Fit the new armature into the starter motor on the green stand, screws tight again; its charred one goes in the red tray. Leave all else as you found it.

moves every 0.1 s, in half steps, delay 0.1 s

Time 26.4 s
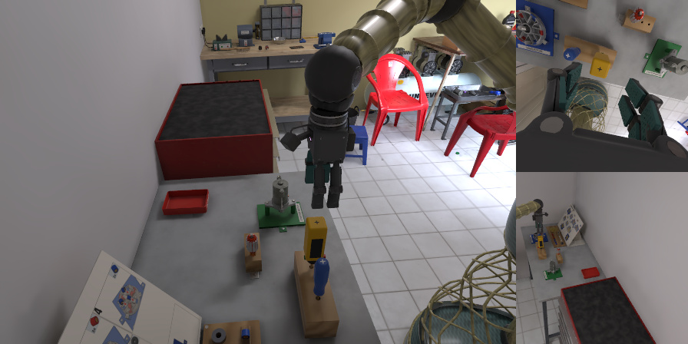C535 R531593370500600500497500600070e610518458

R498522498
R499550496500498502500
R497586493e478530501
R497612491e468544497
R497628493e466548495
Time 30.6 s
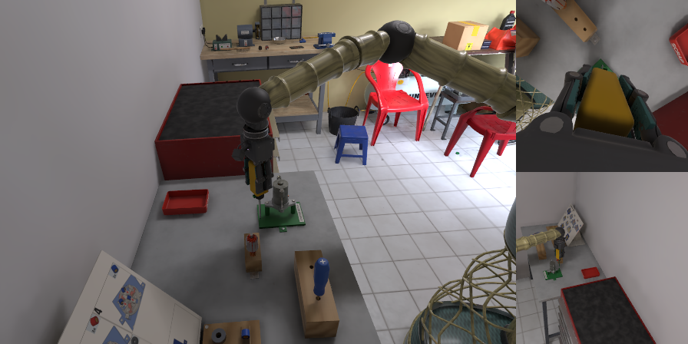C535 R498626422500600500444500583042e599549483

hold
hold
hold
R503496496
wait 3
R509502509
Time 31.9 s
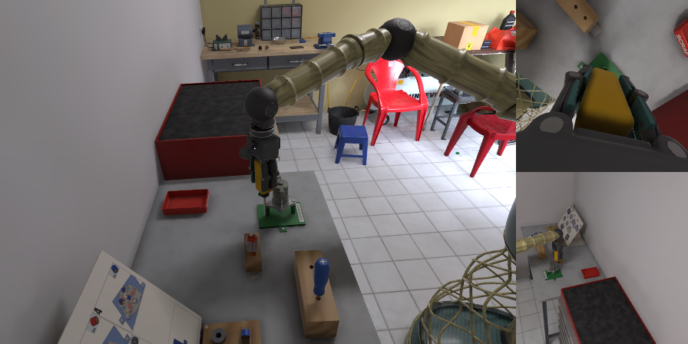C535 R503628427500600500444500583042e603548490

R509496505
hold
hold
hold
R495484493
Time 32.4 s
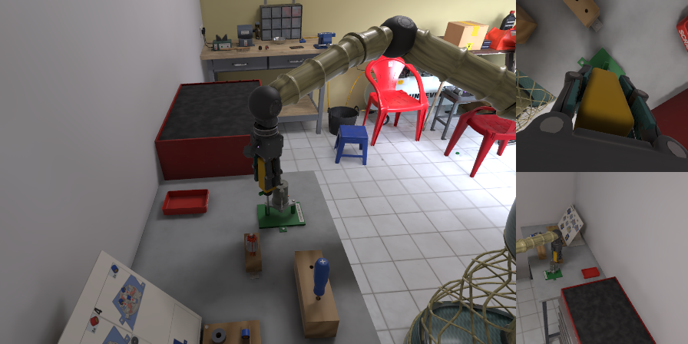C535 R504628428500600500444500583042e603547491

R487466490
R489430492e504478486
R498398498e514464490
R505376507500504500500e521452493
R512376514500510500500e527450498
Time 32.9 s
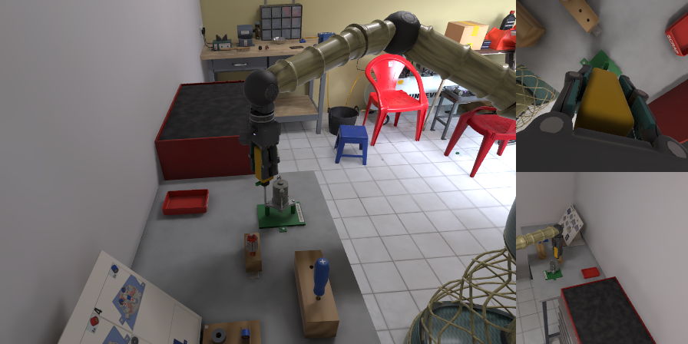C535 R502611427500600500444500583042e605540488

R526398539500524500500
R541434561500536500500
R544468570500540500500
R539498561500536498500e539486551
R523524536500522498500
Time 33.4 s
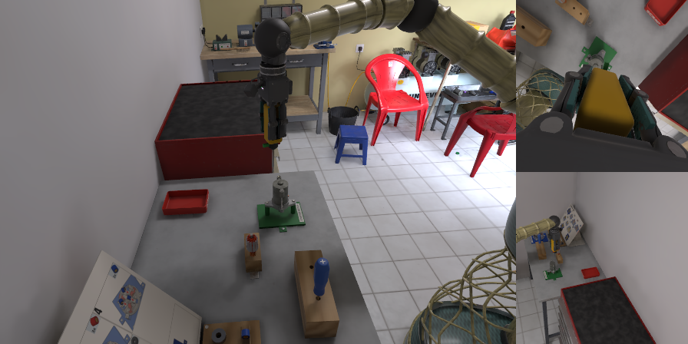C535 R511592440499600500469500595042e617529499

R508534511
R502522500
hold
hold
R500498500500502500500
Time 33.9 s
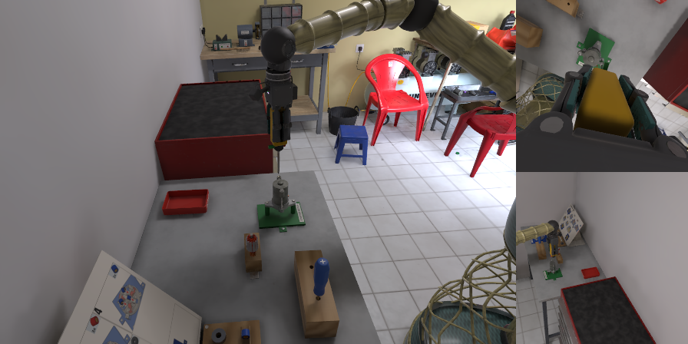C535 R513597443500600500475500597042e618530501

hold
R500500498
R502504498
R502510498
R502514500
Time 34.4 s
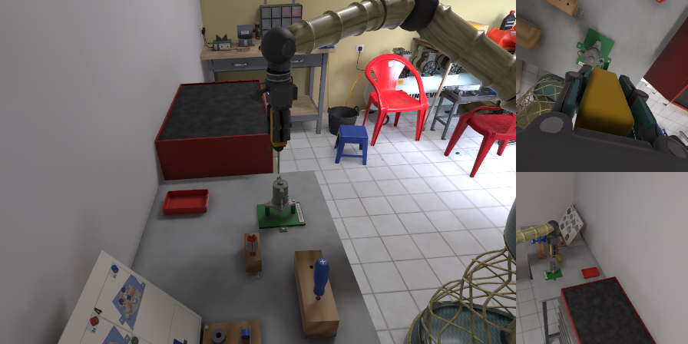C535 R513598443500600500476500597042e618531501

R502514500
R502512498
R500512500
hold
R498512500
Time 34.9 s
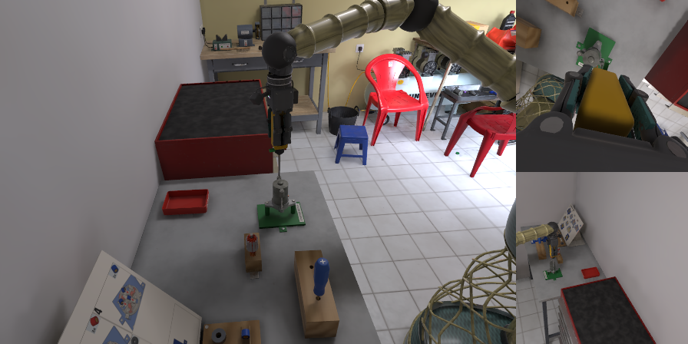C535 R514600443500600499476501597042e618531501

hold
hold
hold
hold
hold
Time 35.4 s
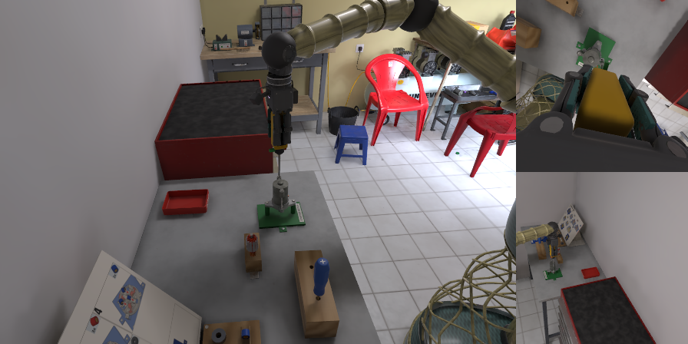C535 R514600443500600500476500597042e618531501

hold
hold
hold
hold
hold
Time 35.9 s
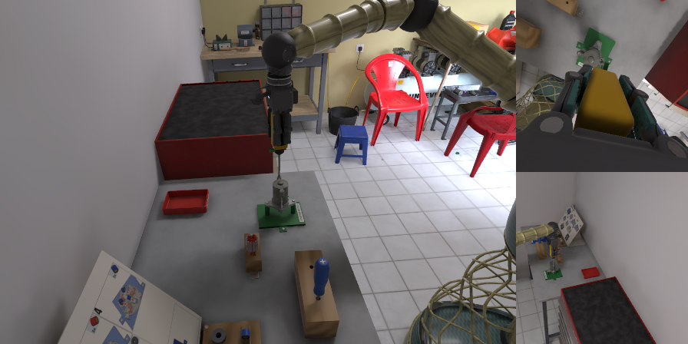C535 R514600443500600500476500597042e618531501

hold
hold
hold
hold
R500512500
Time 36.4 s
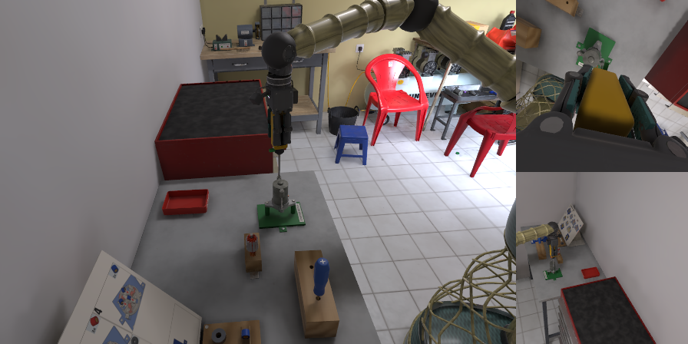C535 R514600443500600500476500597042e618531501

hold
R498512500
R498512500
hold
hold
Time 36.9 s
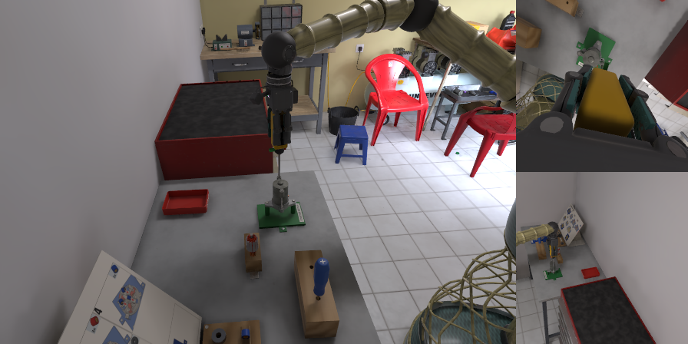C535 R514600443500600500476500597042e618531501

R500512500
hold
hold
hold
R498512500
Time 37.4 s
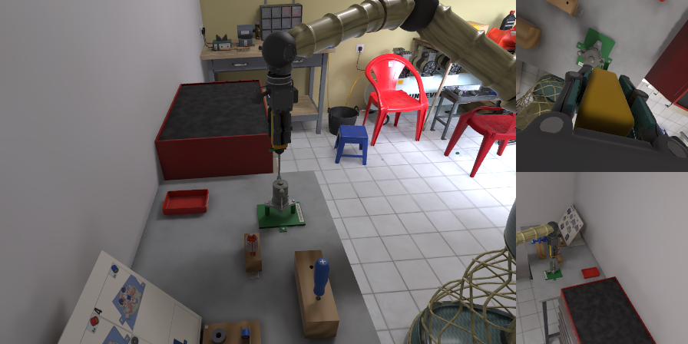C535 R514600443500600500476500597042e618531501

hold
hold
hold
hold
R500512500
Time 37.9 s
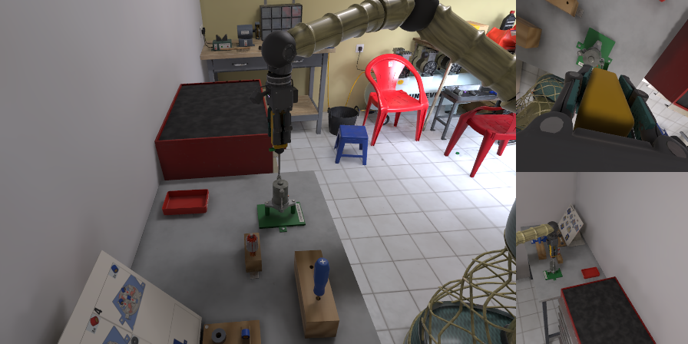C535 R514599443500600500476500597042e618531501

hold
hold
hold
hold
hold
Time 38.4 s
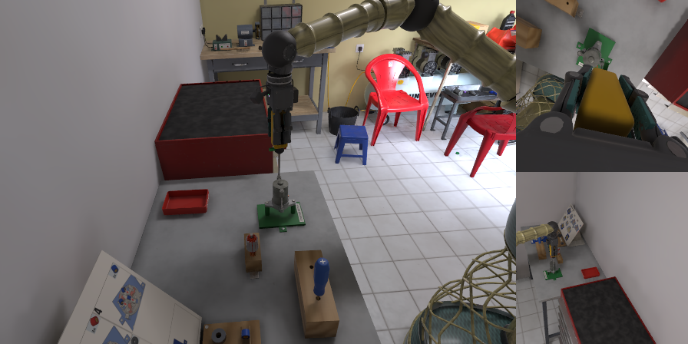C535 R514599443500600500476500597042e618531501

hold
hold
hold
hold
hold
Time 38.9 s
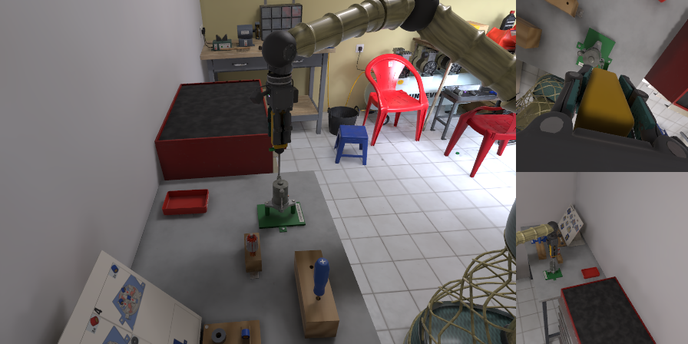C535 R514599443500600500476500597042e618531501

hold
hold
hold
hold
hold
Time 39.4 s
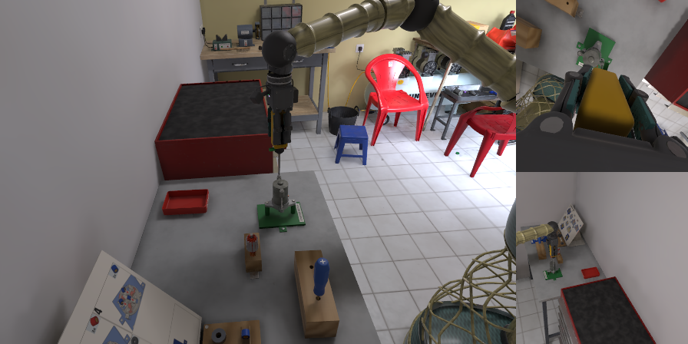C535 R514599443500600500476500597042e618531501

hold
hold
hold
hold
hold
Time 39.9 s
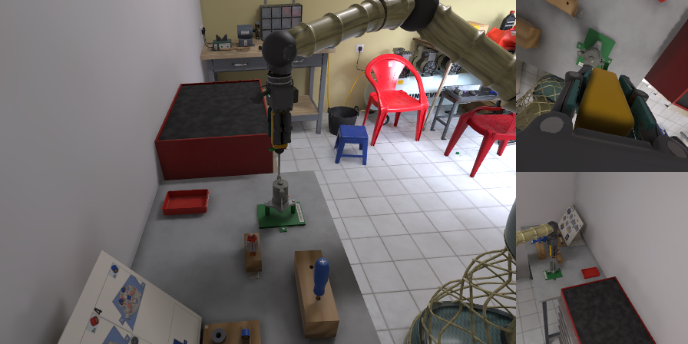C535 R514599443500600500476500597042e618531501

hold
hold
hold
hold
hold
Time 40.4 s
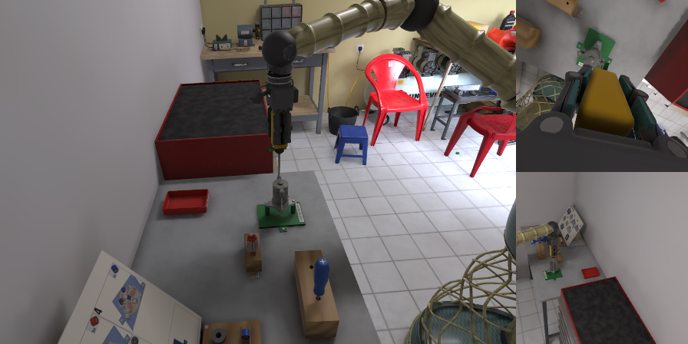C535 R514599443500600500476500597042e618531501

hold
R498504500
R498492500
R501472496
R502454486502504502500
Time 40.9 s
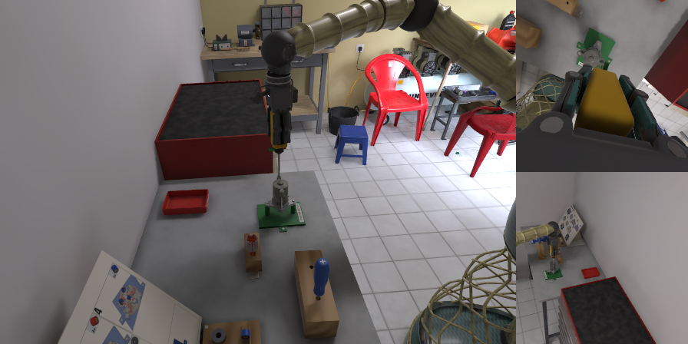C535 R513599443501600500476501597042e618530500

R506456462502514502500
R505474440500522500500e491482464
R505498430500526498500e485490463
R506512434500524500500e485492463
R505524454500516500500
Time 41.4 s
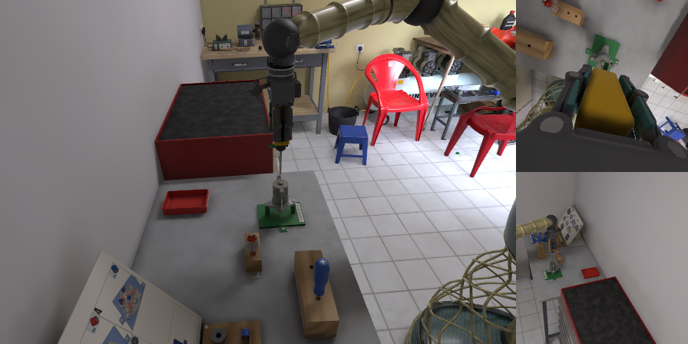C535 R514592432500600500490500600042e617525493

R503528478500508500500
R501518496
hold
R502498500
hold
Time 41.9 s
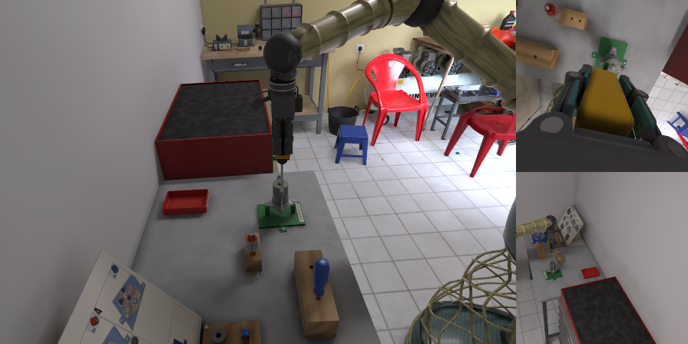C535 R515597426500600500498500600042e615526490

hold
hold
hold
R500498500
hold
hold
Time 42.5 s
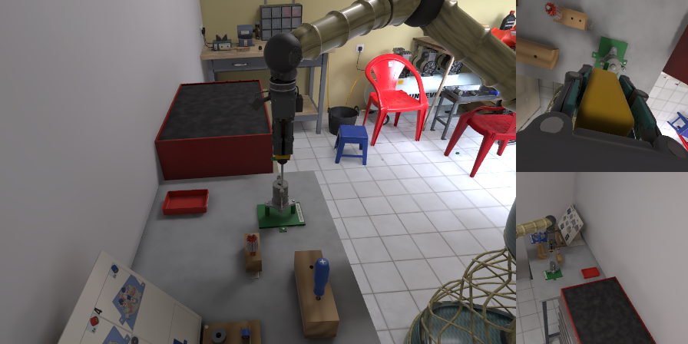C535 R515598426500600500498500600042e615526489

hold
hold
R502502498
R503508496
R503512496
R500512498
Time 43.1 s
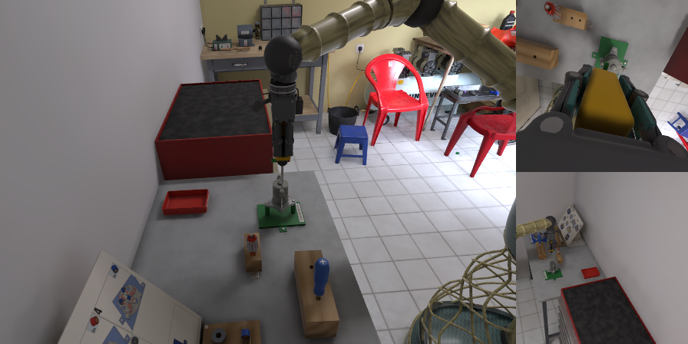C535 R515599425500600500498500600042e615526489

R500512500
R502512500
R500514500
hold
hold
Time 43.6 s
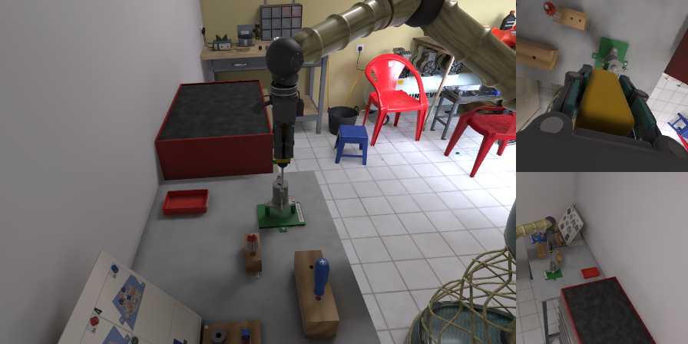C535 R515600425500600500498500600042e615526490

R500514500
hold
hold
hold
hold
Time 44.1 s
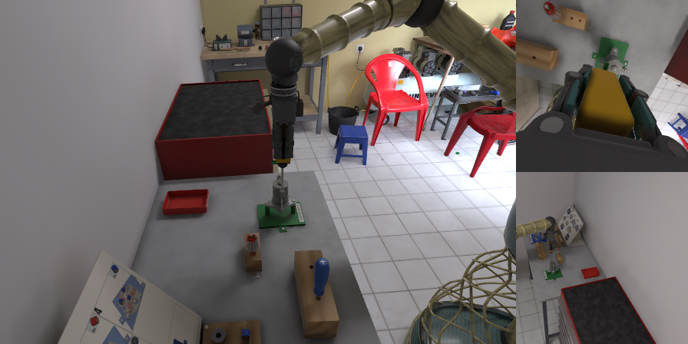C535 R515600425500600500498500600042e615526490

hold
hold
hold
hold
hold
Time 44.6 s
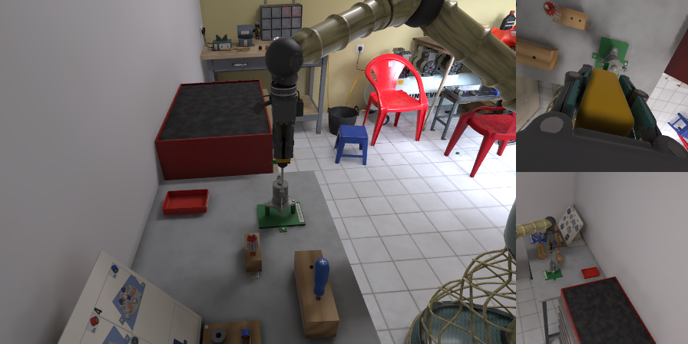C535 R515600425499600500498500600042e615526490

hold
R500512500
hold
hold
hold
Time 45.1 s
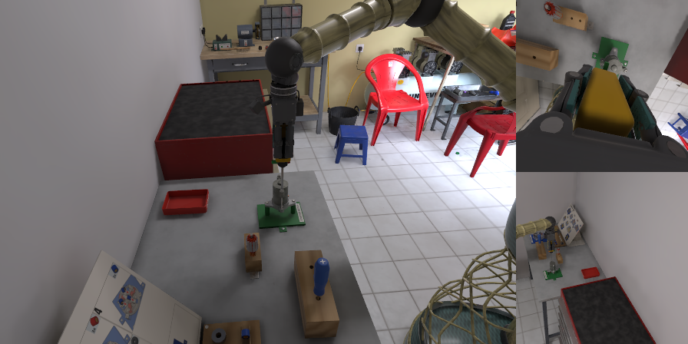C535 R515600425499600500498500600042e615526490

hold
hold
hold
R500512500
hold
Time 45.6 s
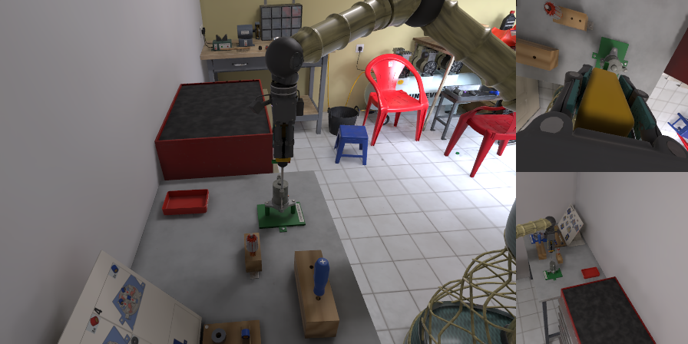C535 R515600425499600500498500600042e615526490

hold
hold
hold
hold
hold
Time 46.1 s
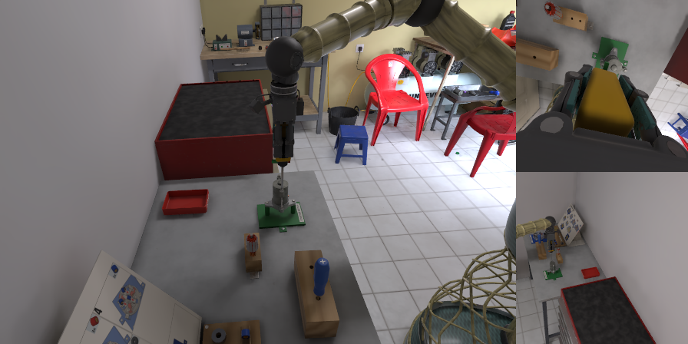C535 R515599425499600500498500600042e615526490

R498512500
hold
R500512500
hold
hold
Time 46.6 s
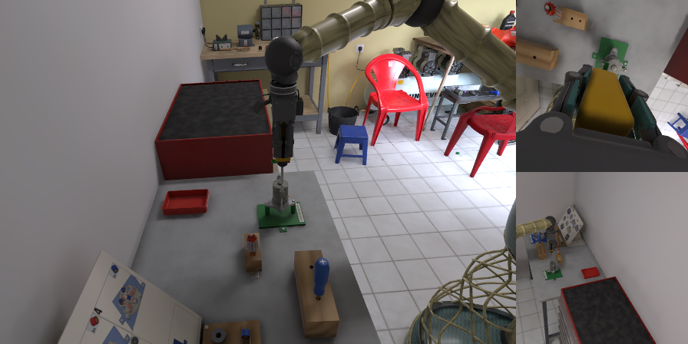C535 R515599425499600500498500600042e615526489

hold
hold
R500514500
hold
hold
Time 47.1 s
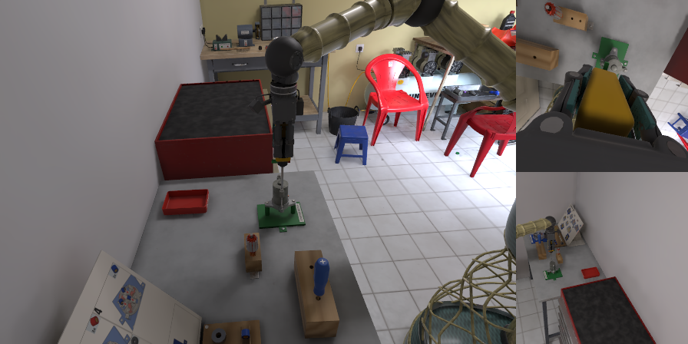C535 R515599425499600500498500600042e615526489

hold
hold
hold
hold
R500512500
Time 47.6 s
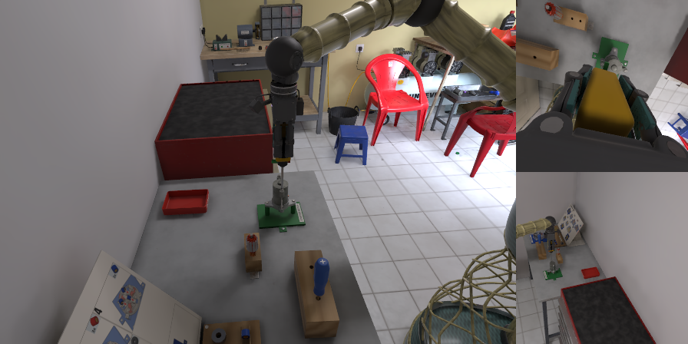C535 R515599425499600500498500600042e615526490

hold
hold
hold
hold
hold
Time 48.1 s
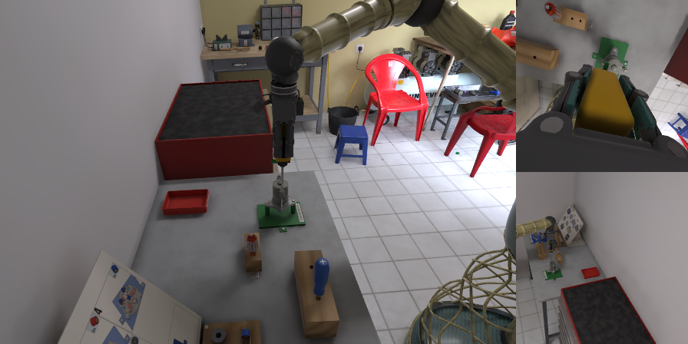C535 R515599425499600500498500600042e615526489

hold
hold
hold
hold
hold
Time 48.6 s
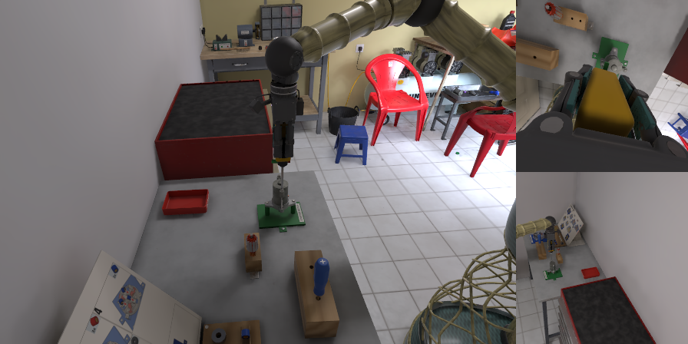C535 R515599425499600500498500600042e615526489

R500504500
R500494500
R500474500500502500500
R506456501500506500500
R520466501500518500500
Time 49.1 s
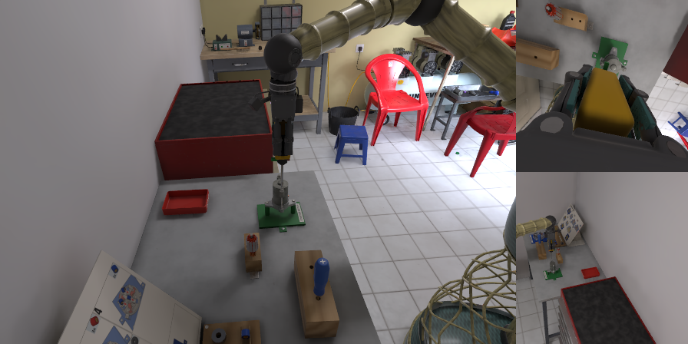C535 R515595425500600500500500600042e616523489

R534498503500532500500e522482516
R547538507500546500500
R553570508500554500500
R544594505500544500500e509500518
R528604502500526500500e490518513
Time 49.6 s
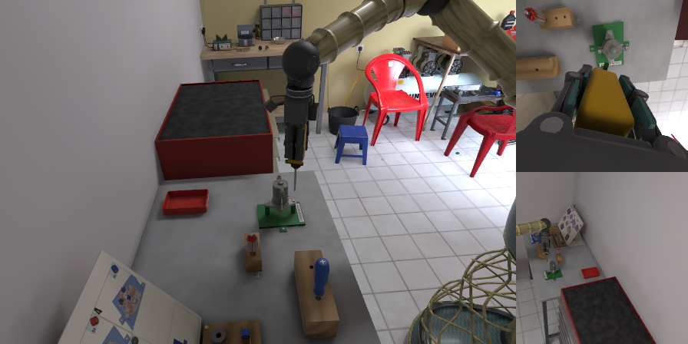C535 R527608427499600500539500592042e622519493

R510602502498512498500e479528505
R502588500e476530500
R494554501e482524499
R487522506e488516500
R484506510
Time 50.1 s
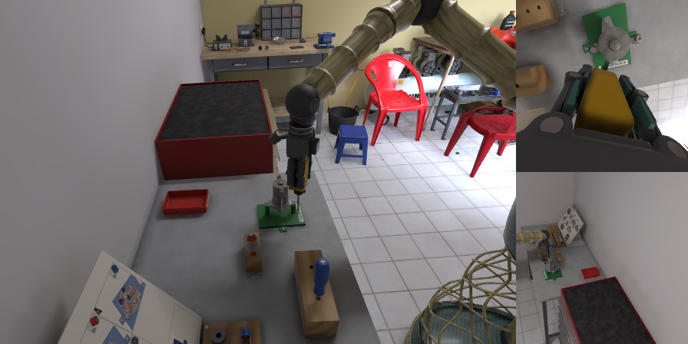C535 R527628428501600500544500590042e617526494

R485500508
R489498504
hold
hold
hold
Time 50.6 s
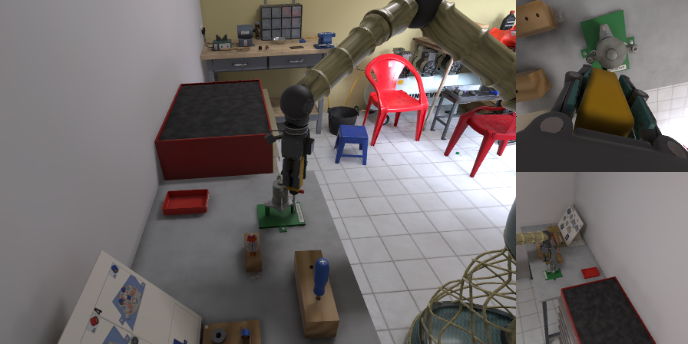C535 R524628429500600500544500590042e616527493

hold
R509488495
R515470492
R512438488e518476499
R501414480500496500500e516474490
